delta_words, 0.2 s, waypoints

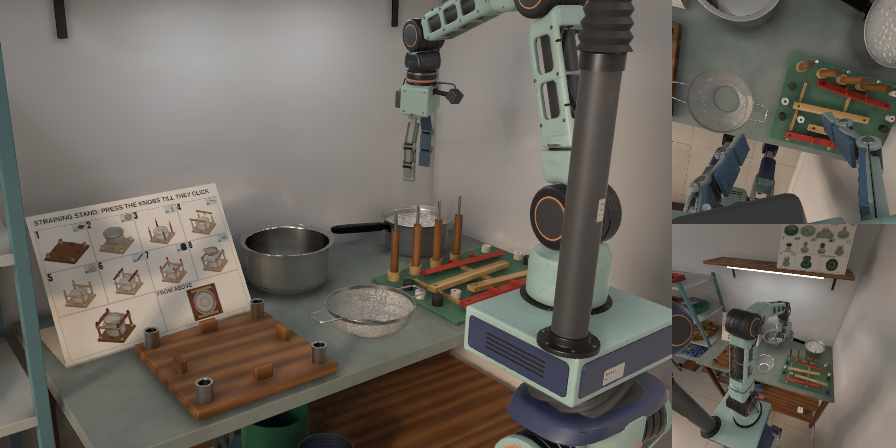R 179 377 1523, 0 100 7, 40 -7 92, 100. Base. Camera 1551, 0 32 95, 100 -1 0

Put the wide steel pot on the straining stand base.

R left 67 down 51 away 8 tipaway 2 ccw 17 close 18 B500500500
